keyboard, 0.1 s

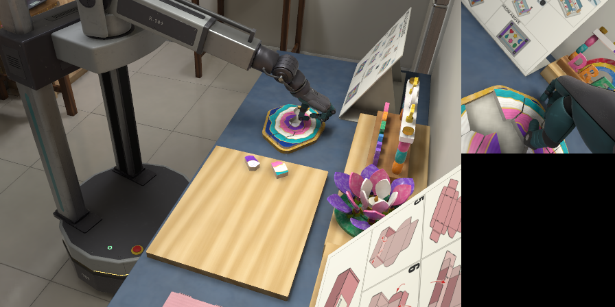R 282 855 1257, 2 100 3, 100 -2 -7, 22, tips 16 20 106, 17 76 105, 7 36 86, -8 30 77, -18 32 68. Base. Camera 1682, 0 62 79, 100 0 0

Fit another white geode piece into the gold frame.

> a5 r5 s10 e6
